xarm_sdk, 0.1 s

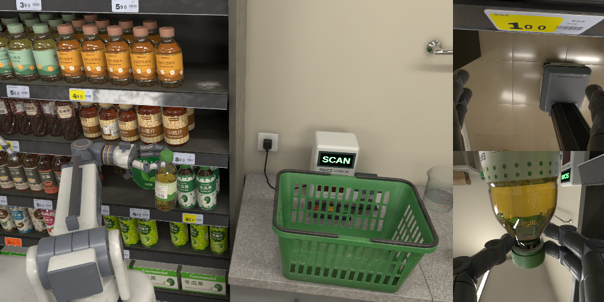R 457 -230 328, 9 -99 -7, 100 10 -1, 29, tips 0 -23 145, 12 23 147, -12 24 146. L 532 415 239, 0 0 -100, 0 -100 0, 126, tips 0 75 145, 12 -74 147, -12 -74 147. Camera -427 -553 915, 85 13 -52, 15 -99 -1
right.set_servo_cartesian([457.2, -230.1, 328.2, -175.5, 85.8, 100.0])
right.set_gripper_position(194)
right.move_thumb(0.0, -22.6, 144.5)
right.move_index(11.5, 22.7, 146.7)
right.move_middle(-11.5, 23.9, 146.2)
left.set_servo_cartesian([531.8, 414.9, 239.0, 179.9, 0.1, 0.0])
left.set_gripper_position(850)
left.move_thumb(0.0, 75.2, 145.4)
left.move_index(11.5, -74.1, 146.5)
left.move_middle(-11.5, -74.1, 146.5)

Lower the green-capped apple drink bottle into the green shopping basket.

right.set_servo_cartesian([459.2, -291.3, 351.7, -181.5, 84.9, 89.1])
right.set_gripper_position(95)
right.move_thumb(0.0, -9.9, 140.4)
right.move_index(11.5, 14.3, 143.6)
right.move_middle(-11.5, 12.0, 143.1)
left.set_servo_cartesian([531.8, 414.8, 239.1, 180.0, 0.0, 0.0])
